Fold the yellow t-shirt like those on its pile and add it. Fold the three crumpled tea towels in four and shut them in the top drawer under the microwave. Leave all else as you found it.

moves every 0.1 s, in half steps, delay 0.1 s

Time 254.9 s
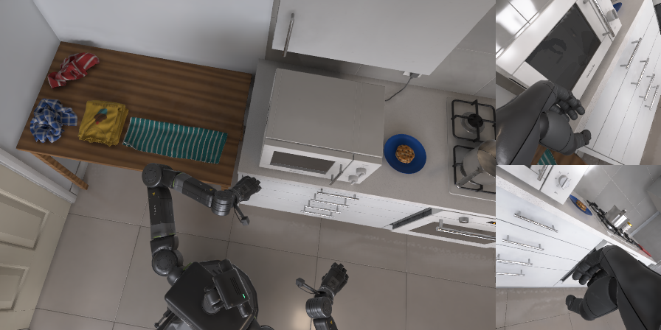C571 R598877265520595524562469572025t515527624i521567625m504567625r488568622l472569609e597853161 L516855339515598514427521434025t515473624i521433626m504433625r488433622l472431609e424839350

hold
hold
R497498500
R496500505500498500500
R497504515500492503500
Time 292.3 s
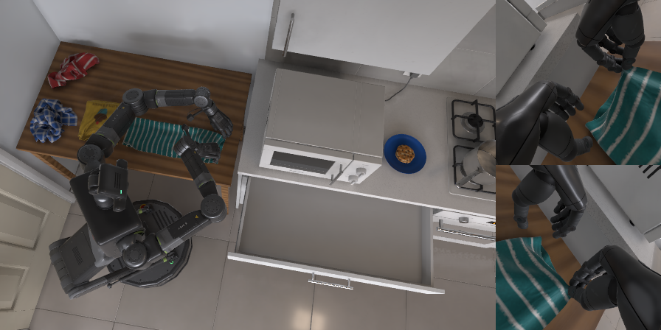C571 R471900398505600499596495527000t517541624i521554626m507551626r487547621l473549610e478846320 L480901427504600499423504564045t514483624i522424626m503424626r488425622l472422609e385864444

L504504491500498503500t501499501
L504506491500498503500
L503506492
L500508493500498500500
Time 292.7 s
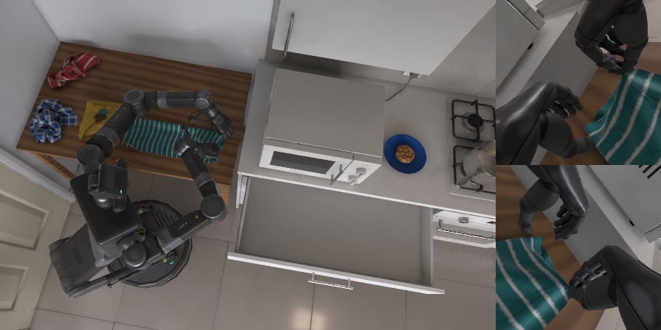C571 R471900398505600499596495527000t517541624i521554626m507551626r487547621l473549610e478846320 L480902425503600499422503563044t515483625i521423626m504423626r487423622l473421609e386865443

L500508493
L500512493
L502516494
L502520494
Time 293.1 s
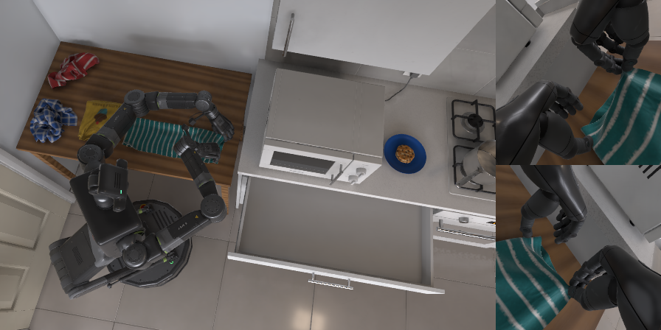C571 R471900398505600499596495527000t517541624i521554626m507551626r487547621l473549610e478846320 L481904424502600499422503562044t515482625i521423626m504423626r487423622l473421609e386866443

L502522494
L502524494
L501526496
L500524497e501506498
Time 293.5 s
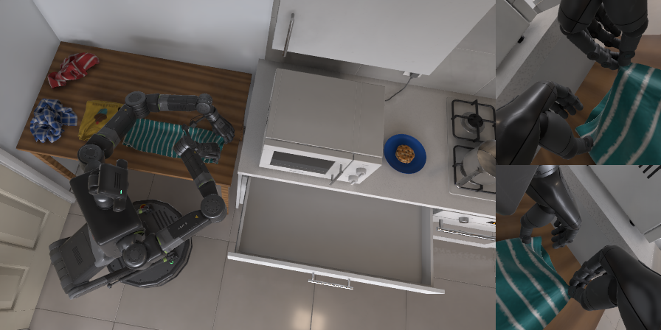C571 R471900398505600499596495527000t517541624i521554626m507551626r487547621l473549610e478846320 L481910424502600499422503562044t515482625i521423626m504423626r487423622l473421609e386868443

L500520497
L500514497
hold
hold
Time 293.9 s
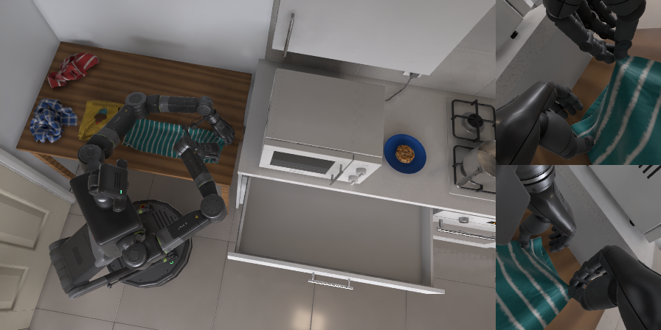C571 R471900398505600499596495527000t517541624i521555626m507551626r487547621l473549610e478846320 L481913423503600499422503562044t516482625i521423626m504423626r487423622l473421609e386869442

Lt499502500
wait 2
Lt498501500i500502500m500501500l500501500
L497500500t499496500i500506500m500506500r500505500l500506500
L495500504i500506500
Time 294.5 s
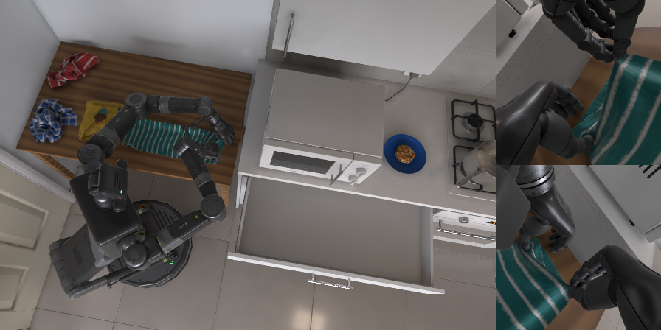C571 R471900398505600499596495527000t517541624i521555626m507551626r487547621l473549610e478846320 L481914423502600499422503562042t516481624i521425626m504424626r488424622l473422609e386870442

L493500502t499496500i500506500m500506500r500505500l500505500
L494500501t499496500i500507500m500506500r500505500l500505500
L494500501t499497500i500506500m500506500r500505500l500505500
L496500502t499497500i500507499m500506499r500505500l500505500
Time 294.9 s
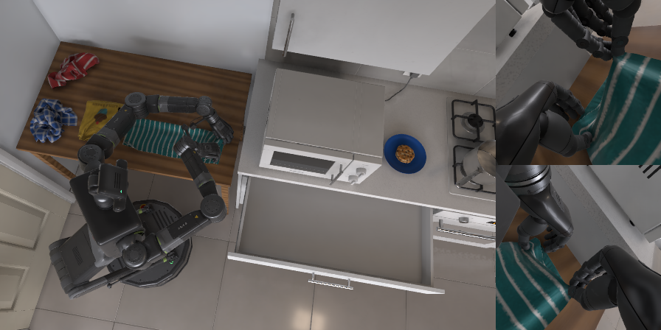C571 R471900398505600499596495527000t517541624i521555626m507551626r487547621l473549610e478846320 L480914424502600499422503562029t516476624i521433626m504432626r488431622l473429609e385870443

L496500502t499496500i500507499m500506499r500505500l500505500
L494500501i500506500m500506500r500505500l500505500
L493500502t499496500i500504500r500505500l500505500
L493500502t499496500i500504500m500505500r500505500l500505500
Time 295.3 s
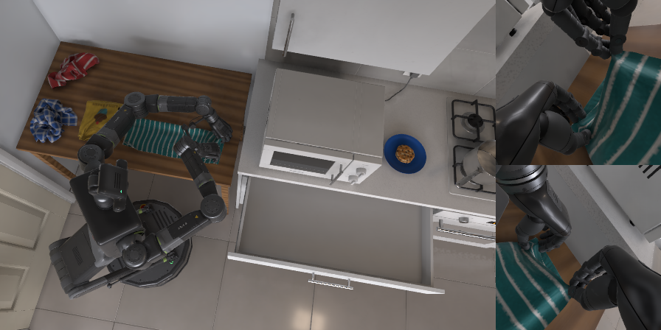C571 R471900398505600499596495527000t517541624i521555626m507551626r487547621l473549610e478846320 L480914425502600499422503562017t516472624i521441625m504439625r488437622l473436609e385870443

L493500502t499496500i500505500m500506500r500505500l500505500
L494500501t499496500i500505500r500505500l500505500
L494500501t499496500i500506500m500506500r500505500l500505500
L493500502t499496500i500506499m500506499r500505500l500505500
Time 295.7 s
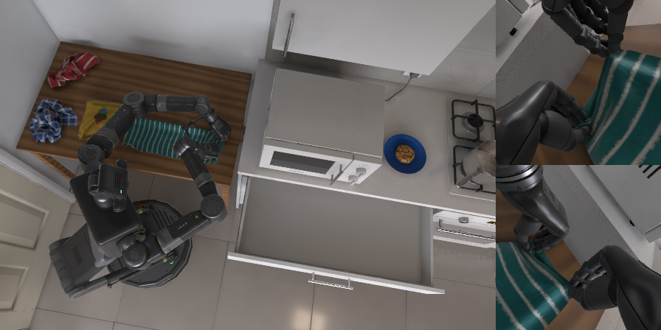C571 R471900398505600499596495527000t517541624i521555626m507551626r487547621l473549610e478846320 L479914425503600499422503562008t516467624i521445626m504445626r488443622l473442609e383870443

L495500504t499495500i500507498m500506499r500505500l500505500
L495500504t499495500i500507498m500506499r500505500l500505500
L493500502t499494500r500505500l500505500
L493500502t499493499i499504499r500505500l500504500
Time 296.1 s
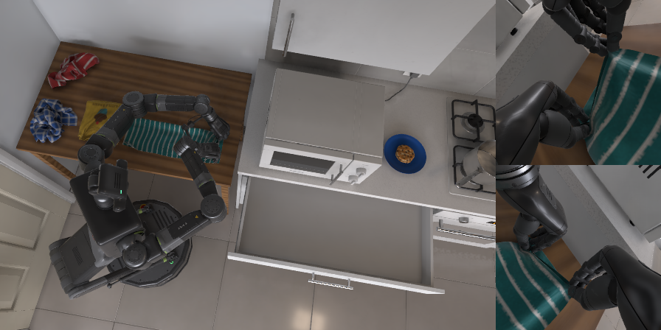C571 R471900398505600499596495527000t517541624i521555626m507551626r487547621l473549610e478846320 L478914426503600498422503562001t516465625i522448626m504450626r487449622l473448609e383870444

Lt500490497i499506498m501504498
L497502500t502476490i498514494m501508496
Lt504467483i498520491m501510495
Lt505466481i497521490m501510495
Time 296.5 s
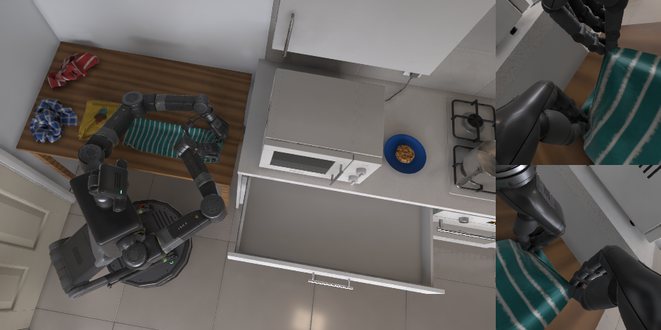C571 R471900398505600499596495527000t517541624i521555626m507551626r487547621l473549610e478846320 L477914427503600499422503562000t514457623i522451625m504455624r487453622l473451609e382870444

hold
hold
L498492499
L497484500
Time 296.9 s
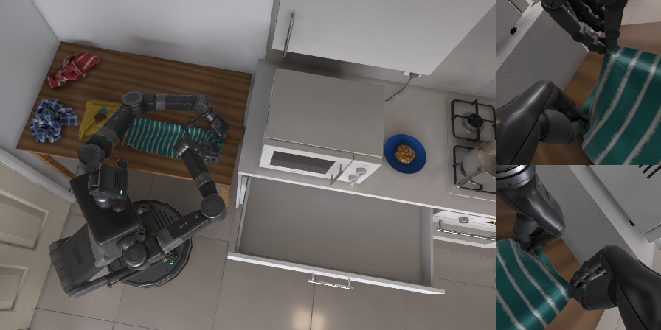C571 R471900398505600499596495527000t517541624i521555626m507551626r487547621l473549610e478846320 L477914427503600499422503562000t514455622i522451625m504455625r487453622l473451609e382870444

L497476500
L497472500
L497472500
L497472500
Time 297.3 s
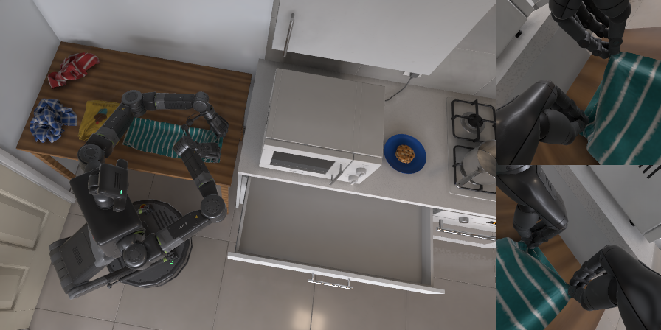C571 R471900398505600499596495527000t517541624i521555626m507551626r487547621l473549610e478846320 L477910427503600499422503562000t514455622i522451625m504455625r487453622l473451609e382869444

L498476499
L498478499
hold
L500492497t503489496i498507497m500499499r500496500l500496500
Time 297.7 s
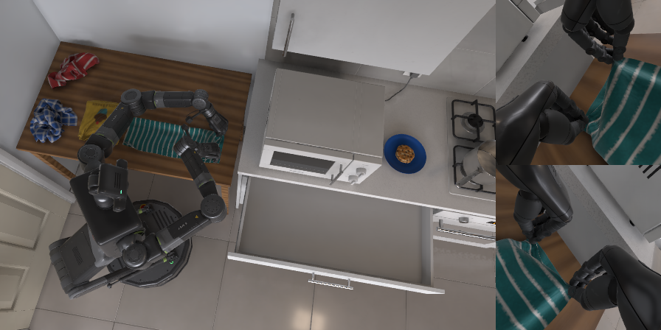C571 R471900398505600499596495527000t517541624i521555626m507551626r487547621l473549610e478846320 L477906428503600499422503562000t514455622i522451625m504455625r487453622l473451609e382867445

hold
Lt502486493i499510495m500500498
Lt502488494i500510496
Lt501494496i500507497m500500499
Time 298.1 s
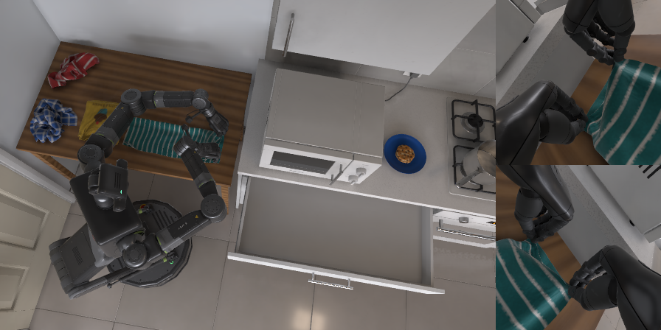C571 R471900398505600499596495527000t517541624i521555626m507551626r487547621l473549610e478846320 L477906428503600499422503562000t514454622i522449626m504452624r487450622l473447609e382867445

R500500497 Lt500498498i499504498m499498500r500499500l500499500
R500504497 L500498497t500506500i500497500m499491502r500493500l499493501
R497508498499498502500 L501500496500502503500t499519502i500484502m498482503r500483501l499485501
R497512498500498503500 Lt499525502i501482502m500480502r500481500l499485500
R497514498 L500498493502504501500i500482501m501487500l501487499
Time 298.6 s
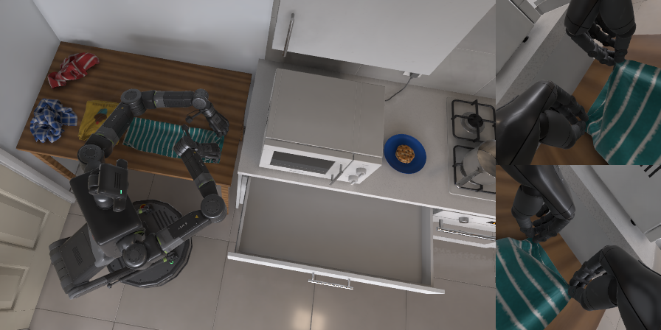C571 R471901398505600499596496527000t517541624i521555626m507551626r487547621l473549610e478847320 L477906428502600499422502563002t514460622i523444626m502443626r487442622l472440610e382867445

R500516497500500503500 L500498493502504501500t500509501i499491499m501492500r500493499l501492499
R497518498500498503500 L500500493502504501500m501496500
R497518498500498503500 L502500494502504501500t501500501i499500499
R497518498500498503500 L500500493502504501500m500499499
